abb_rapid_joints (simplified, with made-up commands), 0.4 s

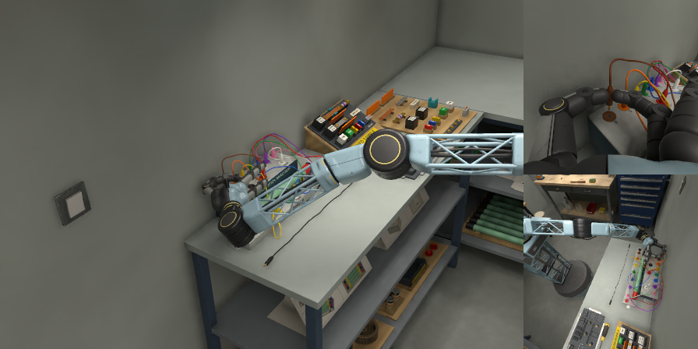R joints -7 92 43 40 36 -87 29, 1083 106 144, 66 -75 0, -75 -66 0, 3, tips 0 -15 159, 30 124 158, 0 11 161, -30 126 155. Torso joints 606. Base. Camera 131 1331 1099, 47 -71 -52, -86 -51 -7
MoveAbsJ [-7.0,91.9,43.3,39.9,36.1,-86.6,29.3], v10, fine, tool0;
g_MoveTo 3.0;
Set_thumb [0.0,-15.0,158.5];
Set_index [30.3,123.8,157.9];
Set_middle [0.0,11.3,160.8];
Set_ring [-30.3,126.1,155.4];
Set_torso [605.7];
Set_base [0.0,0.0,0.0];

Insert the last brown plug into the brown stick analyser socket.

MoveAbsJ [-7.5,93.1,43.1,38.7,36.0,-86.3,29.6], v40, fine, tool0;
g_MoveTo 0.0;
Set_thumb [0.0,4.0,145.5];
Set_index [30.3,122.9,158.3];
Set_middle [0.0,-18.1,139.2];
Set_ring [-30.3,126.1,156.1];
